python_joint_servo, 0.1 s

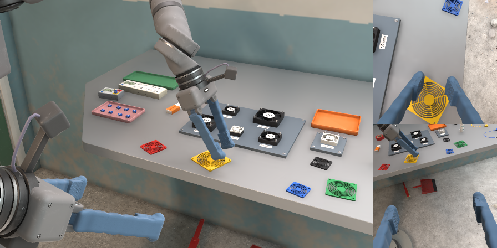R joints 37 65 -27 104 -92 79 -68, 546 -272 192, 31 75 -58, 93 -37 1, 124. L joints 103 34 -124 103 -127 55 52, 622 147 45, 44 -11 -89, -24 -97 0, 37. Camera 747 -659 537, -22 86 -47, 97 24 -1
right.servo_j([0.651, 1.127, -0.463, 1.807, -1.607, 1.373, -1.192])
right.gripper.move(0.124)
left.servo_j([1.796, 0.598, -2.160, 1.789, -2.219, 0.964, 0.899])
left.gripper.move(0.037)

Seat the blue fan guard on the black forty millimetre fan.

right.servo_j([0.651, 1.127, -0.463, 1.806, -1.606, 1.373, -1.192])
left.servo_j([1.735, 0.498, -2.111, 1.558, -2.111, 0.895, 0.750])
